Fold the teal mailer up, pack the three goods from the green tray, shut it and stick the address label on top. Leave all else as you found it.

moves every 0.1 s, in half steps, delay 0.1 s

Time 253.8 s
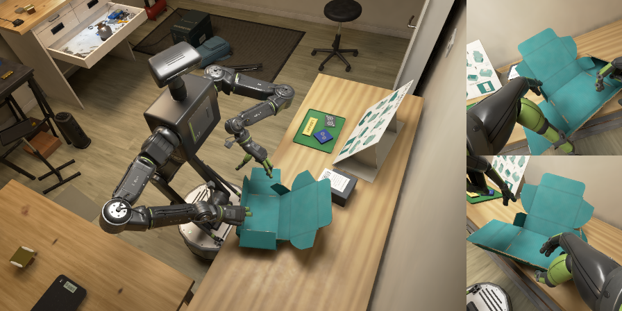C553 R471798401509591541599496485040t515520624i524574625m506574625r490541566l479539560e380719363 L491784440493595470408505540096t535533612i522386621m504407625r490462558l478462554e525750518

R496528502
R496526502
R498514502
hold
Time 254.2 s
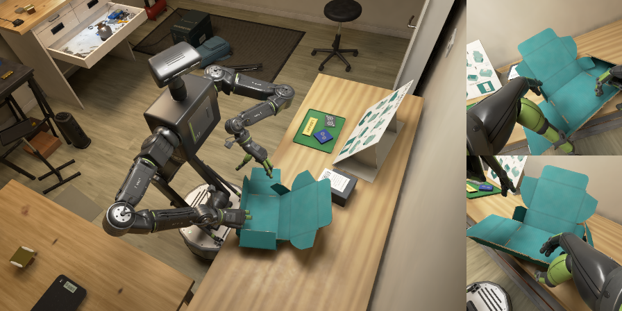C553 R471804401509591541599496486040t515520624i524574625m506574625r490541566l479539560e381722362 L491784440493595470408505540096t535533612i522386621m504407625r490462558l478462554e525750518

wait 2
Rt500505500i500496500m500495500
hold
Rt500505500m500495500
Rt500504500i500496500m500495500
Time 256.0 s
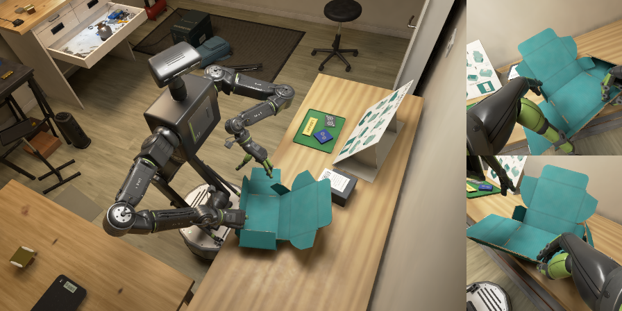C553 R471804401510591541599496485001t515536625i524552626m507553626r490541566l479539560e381723362 L491784440493595470408505540096t535533612i522386621m504407625r490462558l478462554e525750518

Rt505535481i496486492m498482489r500500497l501500497
Rt505536480i496484492m497481488
Rm498480488r500500497l501501497
Rr500500497
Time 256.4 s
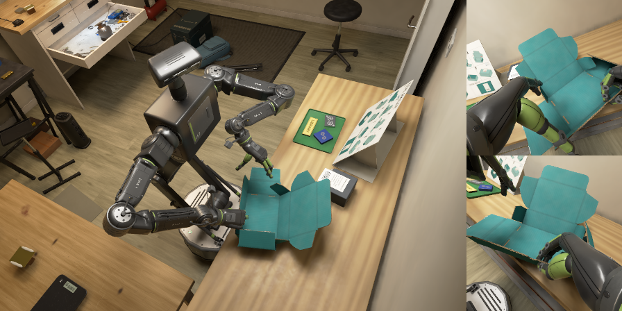C553 R471804401510591541599496485000t515539623i523551624m507552625r490540563l479539557e381723362 L491784440493595470408505540096t535533612i522386621m504407625r490462558l478462554e525750518

Rl500500498
Ri497483491r500500497l500500498
hold
R498500504500508500500i497484492r499501497l500501498 L504498496
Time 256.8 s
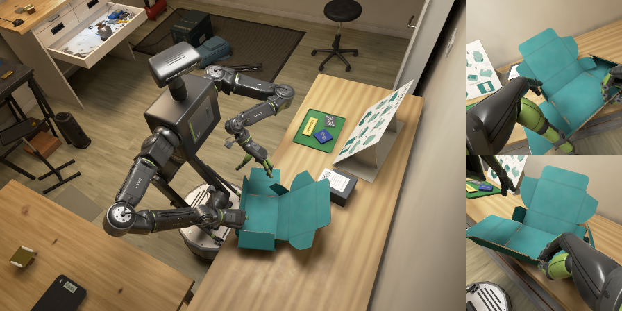C553 R471804401510591541599496486000t514539623i522551624m505552625r491540559l479540554e381723362 L491784440493595470408505540096t535533612i522386621m504407625r490462558l478462554e525750518

R494500500502522502500 L510500482
R492500496502530502500 L514502472
R494500494500534502500m499480488r500501499l500501499 L516502468
R494500496500534502500 L518502470
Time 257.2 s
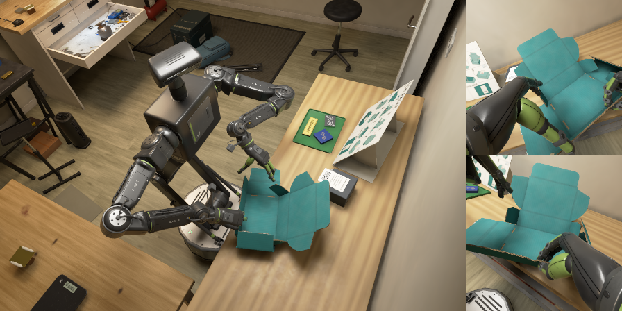C553 R470804400517590540594497466000t514539623i524549624m506553626r490541557l478541552e375729363 L494784434493595470408505540096t535533612i522386621m504407625r490462558l478462554e525750516

R496500496502534502500t507535480i496487493m498479487r500501499l500501499 L518502470
R496500496502528500500 L514500478
L506498490e502492496
Rm497477486r500501499
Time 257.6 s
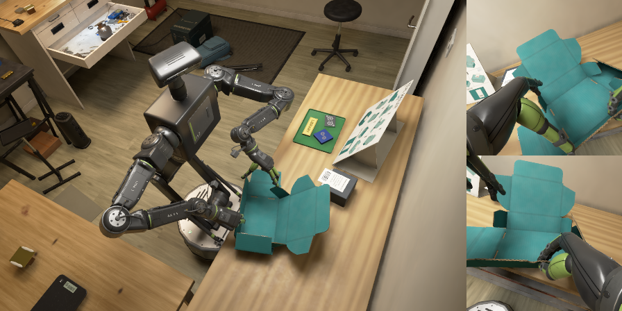C553 R470804399525590537586497450000t513540623i521549624m507554626r490542556l478542551e374730364 L497785429493595470408505540096t535533612i522386621m504407625r490462558l478462554e525749514

R498500502
hold
L486504502498502496500
Re510492500 L464514502494502490500
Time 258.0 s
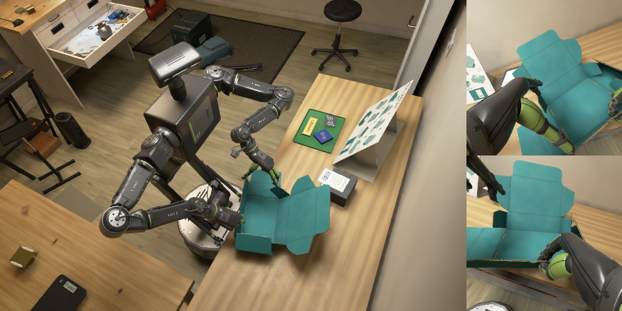C553 R470804399525590537586497450000t512540623i521549624m507554626r490543556l478542551e374730364 L497785429493595470408506540096t535533612i522386621m504407625r490462558l478462554e525749514

Rt509535481i498487494m498476485 L450522499492502484500
L446526499492502482500
R498500502i497489494m498476484 L456534497492500482500
Ri495492496e508488498 L474544496490500480500
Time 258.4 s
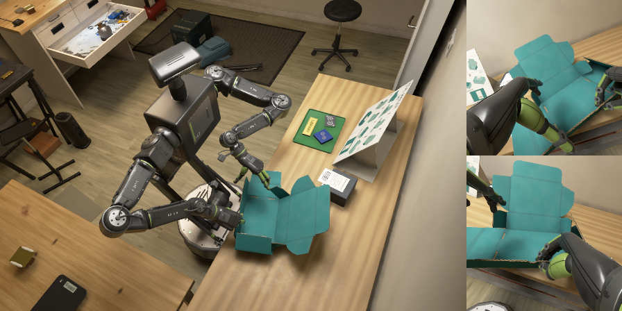C553 R470804399525590537586497450000t513540623i526547623m506554626r490543556l478542551e375729363 L487790429504594465411519541096t535533612i522386621m504407625r490462558l478462554e521753507

L488552492490500478500
Rt510535481i497489495 L496554492490500478500e482522480
L504540494492500484500e488512488
L514518496
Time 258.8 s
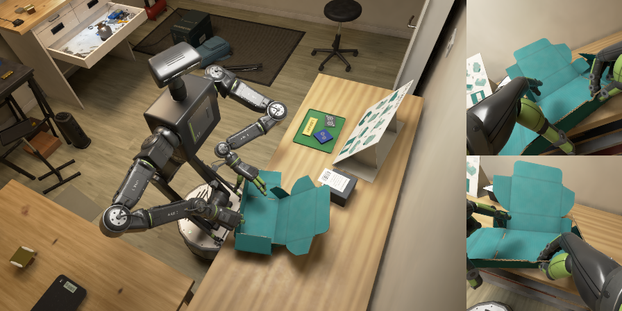C553 R470804399525590537587497450000t512540623i521549624m506554626r490543556l478542551e376727363 L485802426519589458415536539096t535533612i522386621m504407625r490462558l478462554e516759501

R498500502i500486493 L522504498
L524498498
L522496498
Ri499488494 L522496494
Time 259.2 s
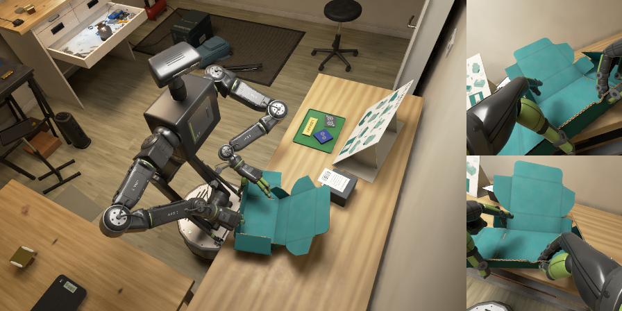C553 R470804399524590537587497450000t513540623i521549624m506554626r490543556l478542551e376727363 L490803425519588458416537539096t535533612i522386621m504407625r490462558l478462554e518759504

L524498494t500499501
L522498494t505498500e508488506
Ri496489495m498476484 L522496494t505498501e506488504
L522498494t505497501e506488504
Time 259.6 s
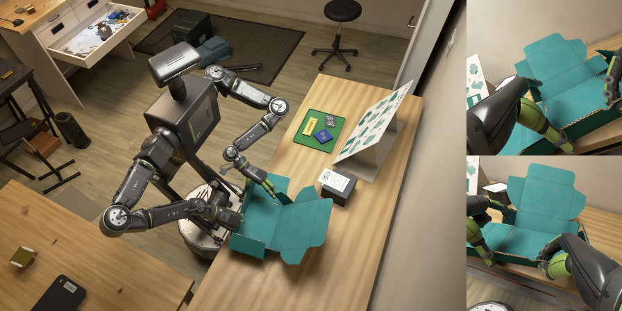C553 R470804399524590537586497450000t515539623i525550624m506553625r490543556l478542551e376727363 L495803423520588458416537539096t539532612i522386621m504407625r490462558l478462554e519757505

L522498492t505497501e504492504
Ri496487493 L522498492t501498500
L516498496t501498500
Lt502499500
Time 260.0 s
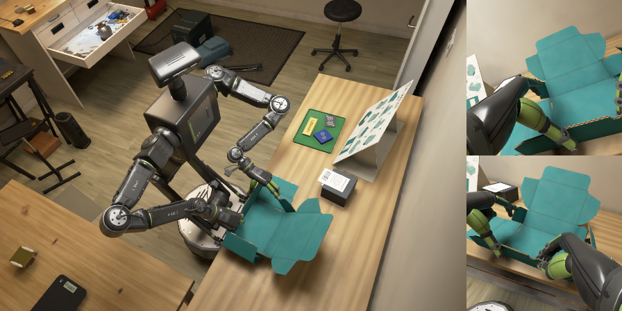C553 R470804399524590537586497450000t516539624i527551625m506551625r490543556l478542551e376727363 L500803421519589458416537539096t542531612i522386621m504407625r490462558l478462554e520755507

Rt506536480i492487494m498480486 Lt505500499
Lt506499500
Lt503499500
Ri495485493 L500486502502502506500t499501500
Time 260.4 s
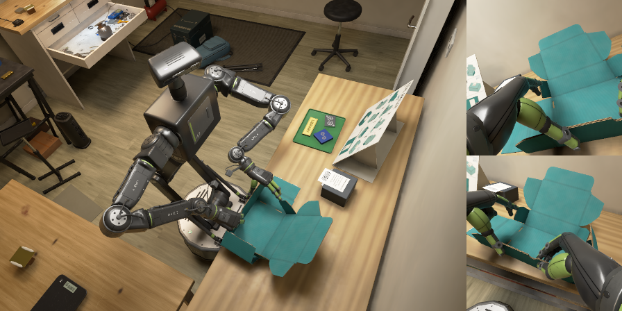C553 R470804399524590537586497450000t516539624i524551625m506551625r490543556l478542551e376727363 L500803421520588458416537539096t547530611i522386621m504407625r490462558l478462554e520755507

R500502502e512490498 L502466500510504520500t501503498
R502504502e514488496 L510456498514504528500t503503497
R504504500e514488496 L522458494514502530500t504502497
R504504500e514488496 L534468488514498530500
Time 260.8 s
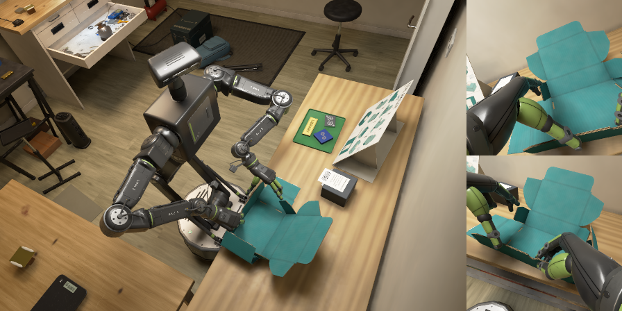C553 R470805399525590537586497450000t517539624i528551625m506550624r490543556l478542551e378725363 L502796420502594466411518543096t549532609i522386621m504407625r490462558l478462554e524749510

R504504500 L542476485512496528500
R506506498 L544490483508498520500
R506506498m498481488e518494498 L542504481
R504506500e518492498 L538516479500500502500
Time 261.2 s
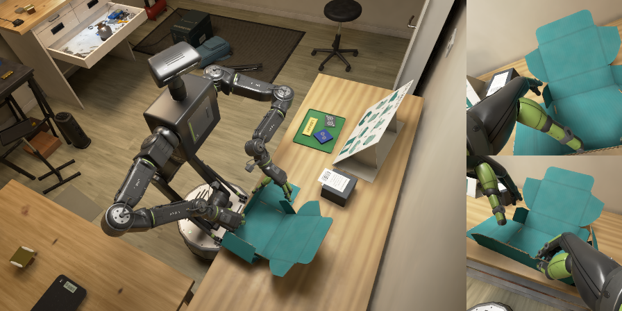C553 R471805398524590537586497450000t517539624i528551625m506550624r490543556l478542551e380723362 L511794416489595472409501542096t550533608i522386621m504407625r490462558l478462554e524746511

R504506498 L538520479e496500488
Ri492485492m498482488 L526518486500498500500e496502490
L506514498
L490514506
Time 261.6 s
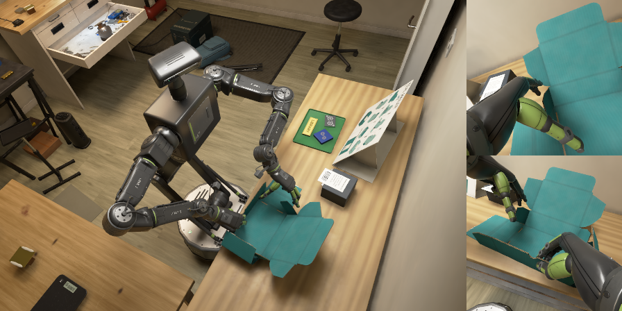C553 R472805398524589538587497450000t517539624i522552625m506550624r490543556l478542551e382722362 L516798413488595472409501541096t550533608i522386621m504407625r490462558l478462554e524746510

Rt505535480i499483492 L486510504
R500506498 L486508498
L486504490
Rt503535480i498484492 L490500490
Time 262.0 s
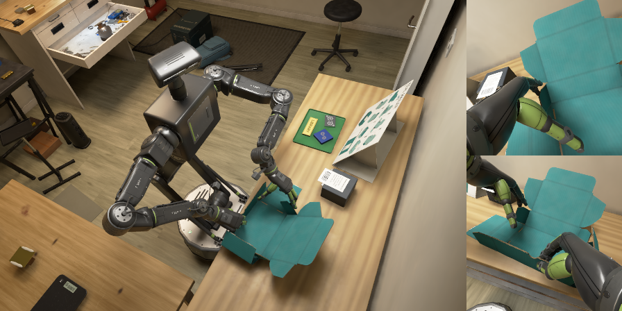C553 R472805398524590537587497450000t518539623i522551625m506550624r490543556l478542551e382722362 L513800412489595472409501541096t550533608i522386621m504407625r490462558l478462554e523749508

hold
hold
Rt502536480i495486493
hold
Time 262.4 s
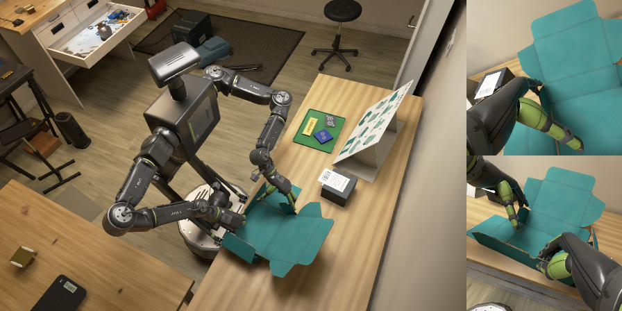C553 R472805398524590537587497450000t518539624i524551625m506550624r490543556l478542551e382722362 L512800411489595472409501541096t550533608i522386621m504407625r490462558l478462554e522749507

hold
Rt502535480i499484492
L502498500
hold
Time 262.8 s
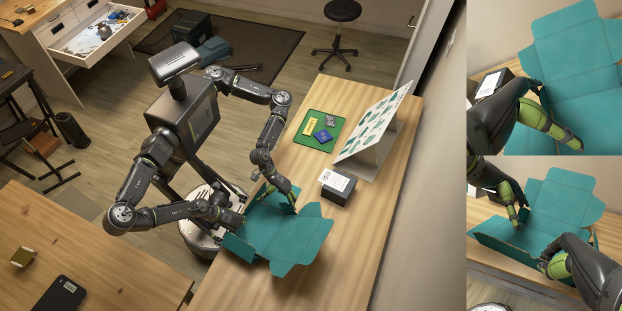C553 R472805398524590537587497450000t517539623i521551625m506550624r490543556l478542551e382722362 L513800411489595472409501541096t550533608i522386621m504407625r490462558l478462554e522749507

hold
Rt501535480m498483488
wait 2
L496502504
R498506500 L494506506
Rt500535481e512494500 L494510506
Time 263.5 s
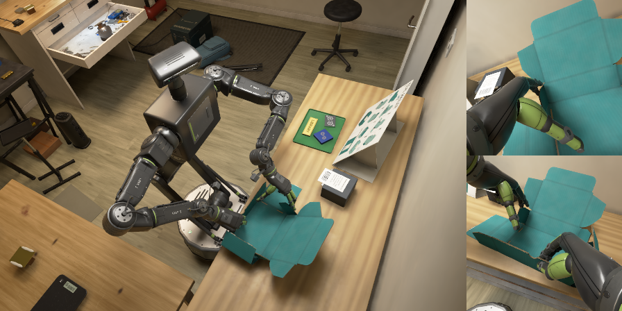C553 R472805398524590537587497450000t517540623i521551625m506550624r490543556l478542551e382722362 L512801412489595472409501541096t550533608i522386621m504407625r490462558l478462554e522749508

L492508506
R498506500 L490504508
L488502510
Rt499534481 L486502510i499503501
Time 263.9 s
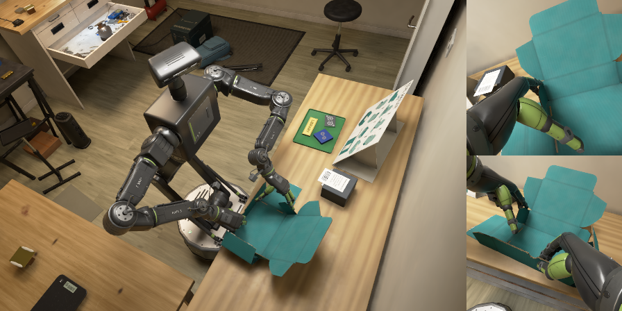C553 R472805398524590537587497450000t517540623i521552625m506550624r490543556l478542551e383721362 L510802413489595471409502541096t550533608i523383619m504407625r490462558l478462554e522751508

L484500512
L480500514i498507503
L480500514i497509504e500498500
L480502512i497507503e500496498
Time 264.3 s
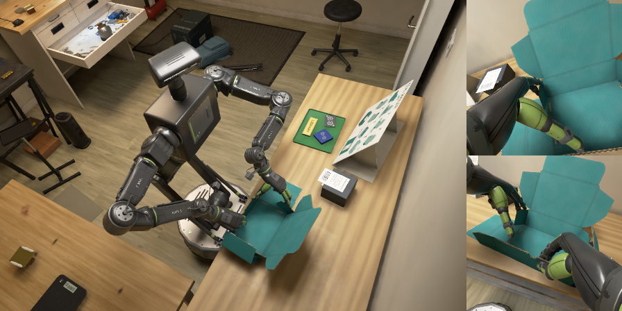C553 R472805398524590537587497450000t517540623i521552625m506550624r490543556l478542551e383721362 L507801415489595471409502541096t550533608i522385620m504407625r490462558l478462554e522751509

R498506500t498534481 L482504512i497507503
Li498507503
L496504504i499507503
Li500506502
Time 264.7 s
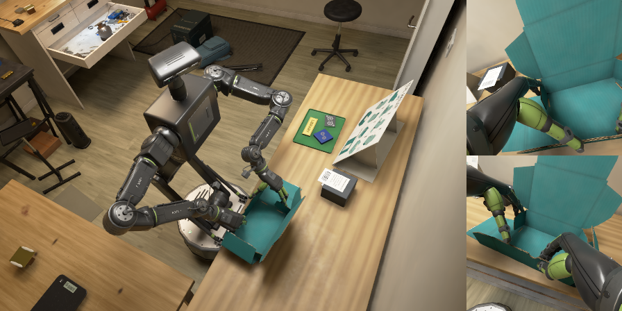C553 R472805398524590537587497450000t516540623i521552625m506550624r490543556l478542551e383721362 L504801416490595471409503541096t550533608i521388622m504407625r490462558l478462554e522751508

Li501503501
Li501500500
Rt497534481 Li501502501
hold
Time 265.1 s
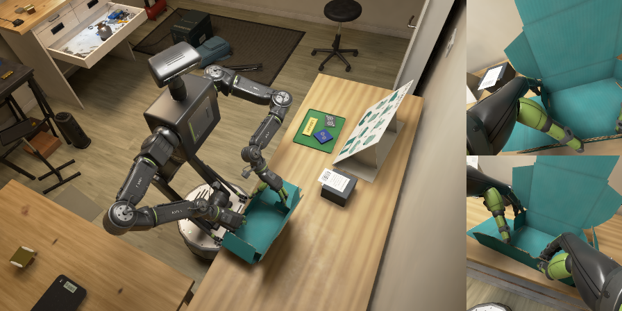C553 R472805398524590537587497450000t516540623i521552625m506550624r490543556l478542551e383721362 L504801416489595471409502541096t550533608i523388621m504407625r490462558l478462554e522751508

Li499503501
Li498503501
L494504506i496503501
L488506510i496506502
Rt496534481m498482489 L484510512500500500500i496507503
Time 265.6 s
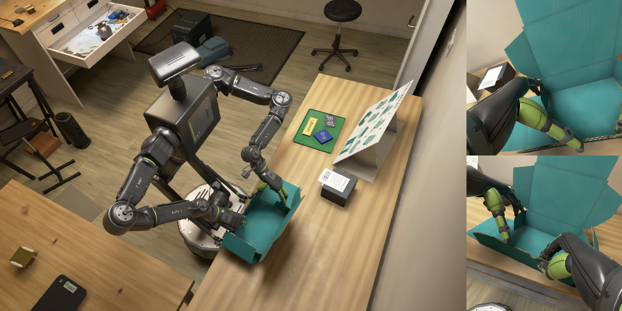C553 R472805398524590537587497450000t516540623i521552625m506550624r490543556l478542551e383721362 L504802417489595471409502541096t550533608i522388621m504407625r490462558l478462554e522751509

L484512512500500498500
L486514510498500494500i499506502m501500500
L488518506496500488500i501500500
L492514504496500492500i502493497m502500500
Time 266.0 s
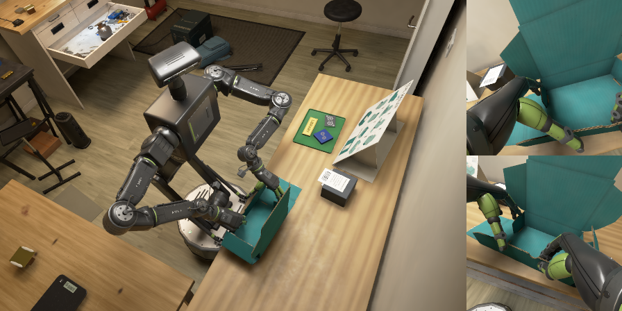C553 R472805398524590537587497450000t516540623i521552625m506551624r490543556l478542551e383721362 L501803418493595469409506541096t550533608i520391623m504407625r490462558l478462554e522752509

Li502492497m501500501
Rt495534481 Li502493497m501501501
Li500493496m500502501
Li498496497m499502500
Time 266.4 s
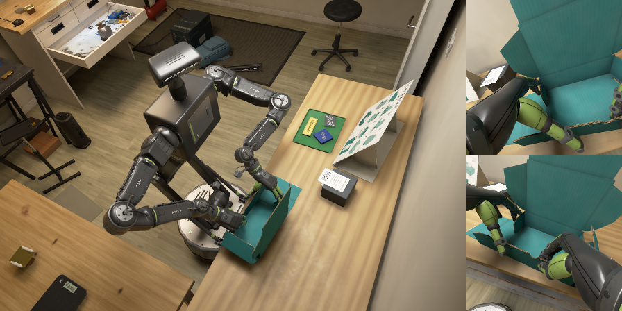C553 R472805398524590537587497450000t516540623i521552625m506551624r490543556l478542551e383721362 L500804418497594467409511541096t550533608i524383619m505406626r490462558l478462554e521754508

Li496497498m498502499
Li494499499m497502498
Li494500499m498501498
Lm500500499
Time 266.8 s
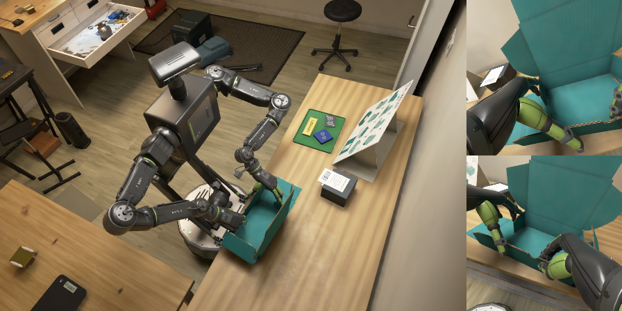C553 R472805398524590537587497450000t515540623i521552625m506551624r490543556l478542551e383721362 L500804418497594467409511541096t550533608i522381618m502408625r490462558l478462554e521754508

Lm503499500
Rt494533481 L500504504m505498501
L498508506m507498502
L498512506m506499502
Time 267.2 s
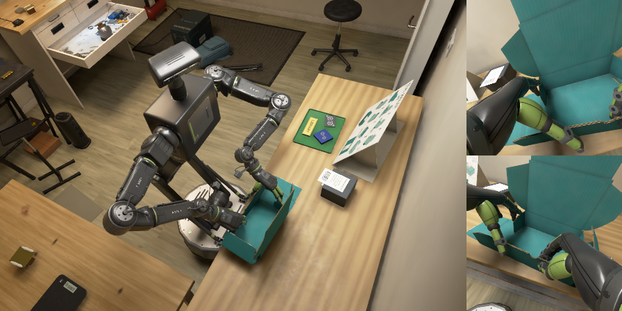C553 R472805398524590537587497450000t515540623i521552625m506551624r490543556l478542551e383721362 L500804418497594467410511541096t550533608i521381618m504407624r490462558l478462554e521754508

Lm504499502
Lm500499501
Lm496499500
Lm492499498
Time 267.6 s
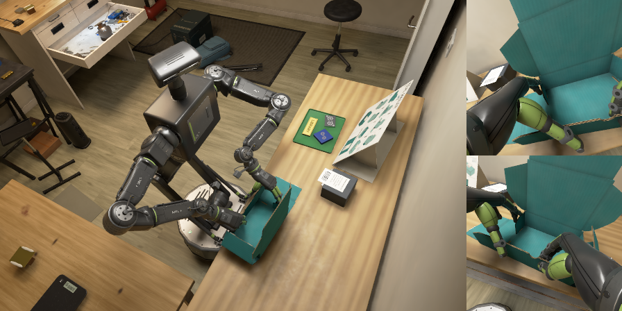C553 R472805399525590537587497450000t515540623i521552625m506551624r490543556l478542551e383721362 L500805419497594467410512541096t550533608i522381618m507406627r490462558l478462554e521755508

Lm493500497
Lm494500497
Lm500501499
Lm504500501
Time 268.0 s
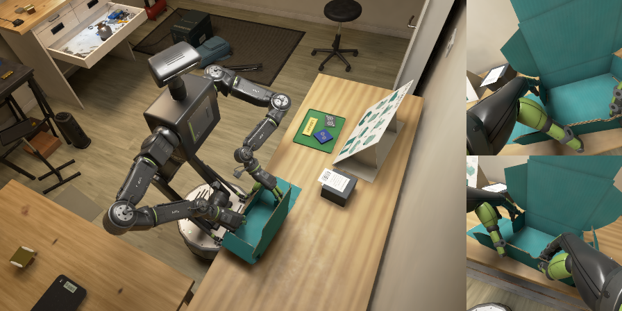C553 R472805399525590537587497450000t515540623i521552625m506551624r490543556l478542551e383721362 L500805419498594467410512541096t550533608i519381618m499406624r490462558l478462554e521755508

L500508502t507498499
Lt481492510m507501503
Lt478491511m507502503
Lt480494507m507502502
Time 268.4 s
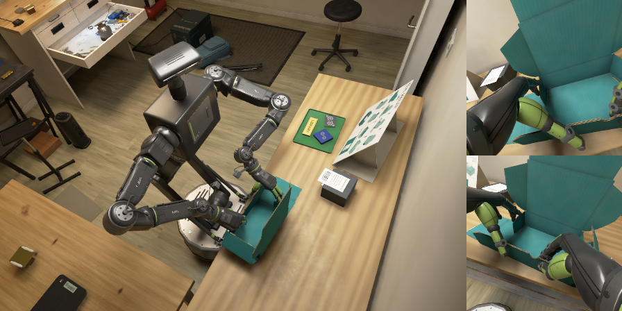C553 R472805399525590537587497450000t515540623i521552625m506551625r490543556l478542551e383721362 L500805419498594467410512541096t543526615i521381618m505407626r490462558l478462554e521755508

Lt489499501m504501500
Lt495499501m499500498
Lm494498497
Lm492496496
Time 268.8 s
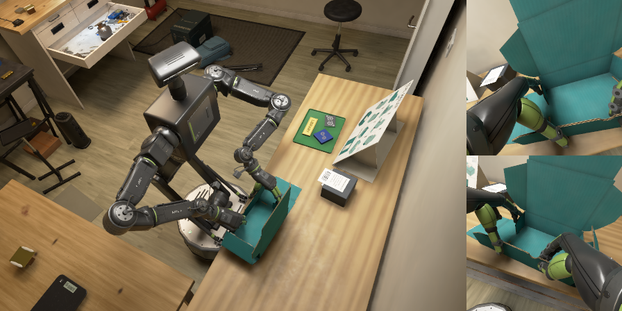C553 R472805399525590537587497450000t515540623i521552625m506551625r490543556l478542551e383721362 L499805419498594467410512541096t527523619i522381618m507407626r490462558l478462554e521755508

Lm492497497
Lm496499499
Lm502502502
Lm505502503
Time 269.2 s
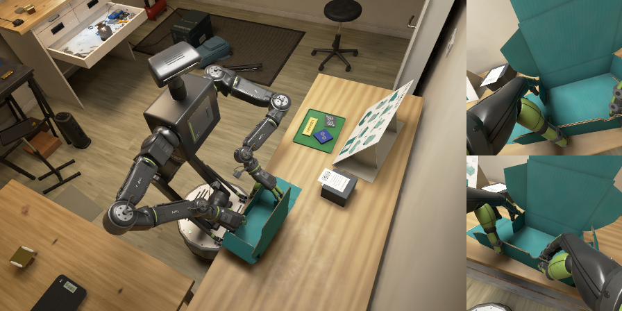C553 R472805399525590537587497450000t515540623i521552625m506551624r490543556l478542551e383721362 L500805419498594467410512541096t527523619i519381618m499404623r490462558l478462554e521755508

Lm504502502
Lm503502501
Lm503503501
Lm503503501
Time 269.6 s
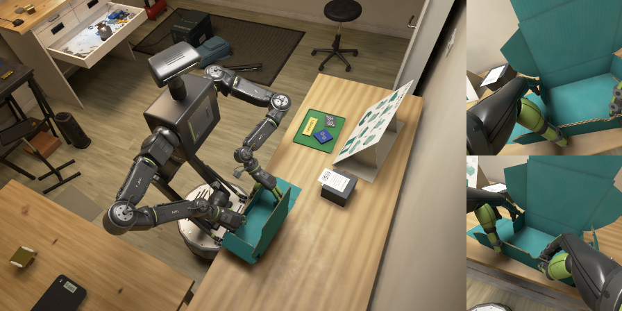C553 R472805399525590537587497450000t515540623i521552625m506551624r490543556l478542551e383721362 L500805419498594467410512541096t527523619i520381618m504406625r490462558l478462554e521755508

Lm502503500
Lm501503499
Lm499502498
Lt499495503m497501498
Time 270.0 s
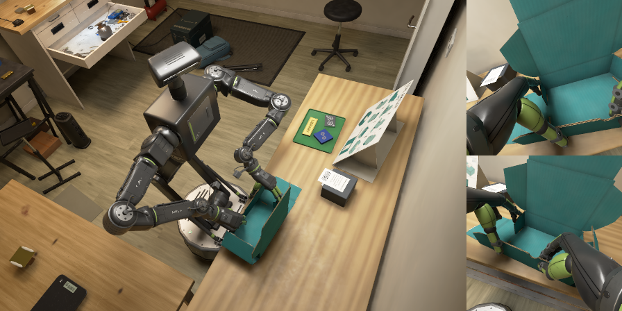C553 R472805399525590537587497450000t515540623i521552625m506551625r490543556l478542551e383721362 L500805419498594467410512541096t527523619i521381618m506408626r490462558l478462554e521755508

Lm496499498
Lm497497500
Lt500498501m499496501
Lt500497502m501499502
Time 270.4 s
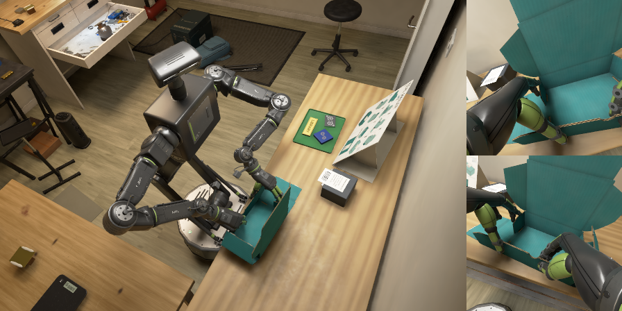C553 R472805399525590537587497450000t515540623i521552625m506551625r490543556l478542551e383721362 L499805419498594467410512541096t526519621i520381618m502407624r490462558l478462554e521755508

Ri498482491m499483489 Lt500496502m502501501
Lt500495502m502502501
Lm503502501
Ri497484492m499483490 Lt499497501m504503500
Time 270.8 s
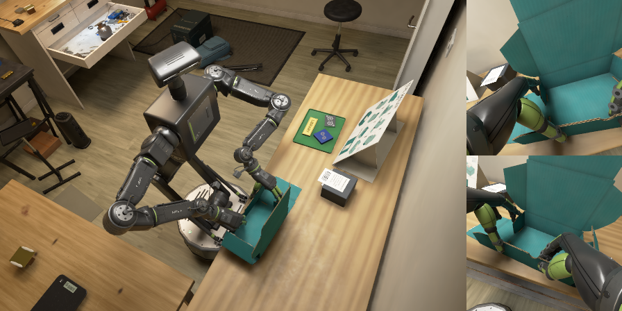C553 R472805398525590537587497450000t515540623i522552625m505551624r490543556l478542551e383721362 L499805419498594467410512541096t526517622i520381618m503406625r490462558l478462554e521755508

hold
Rt495533481i496486493
Ri495490495
Ri496487494m498483489
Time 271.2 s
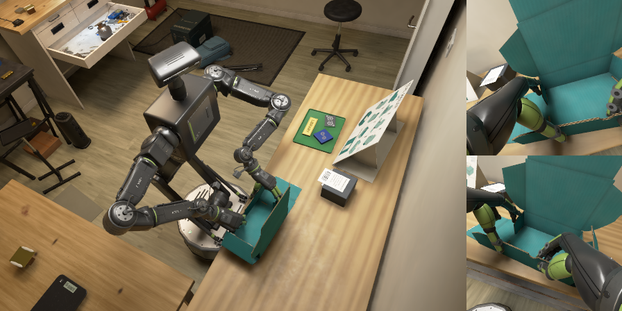C553 R472805398525590537586497450000t516540623i524552625m506551625r490543556l478542551e383721362 L499805419497594467410512541096t526517621i520381618m506408625r490462558l478462554e521755508

R500500500500500500500t495533482i498482491
Ri497484493
hold
Ri496487494
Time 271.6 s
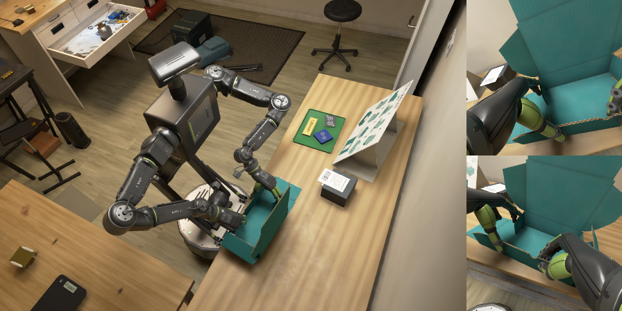C553 R472805398525589537586497450000t515540623i527552625m506551625r490543556l478542551e383721362 L499805418497594467410512541096t526517621i520381618m506408625r490462558l478462554e521755508

R500500502t496534481i494493497
Ri494492496
R500498502500500500500i494489495
Ri495486494
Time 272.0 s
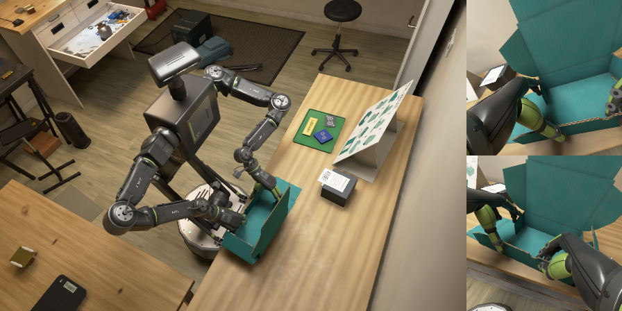C553 R472804399525589537586497449000t514541623i525553625m506552625r490543556l478542551e383721362 L499805418497594467410512541096t526517621i520381618m506408625r490462558l478462554e521755508

Rt497532482i495485493
hold
Rt497522490i496490496m499488493
Rt499505498i500498499m500497498
Rt500499500i501502500m500501500
Rt500497500i501504500m499503500
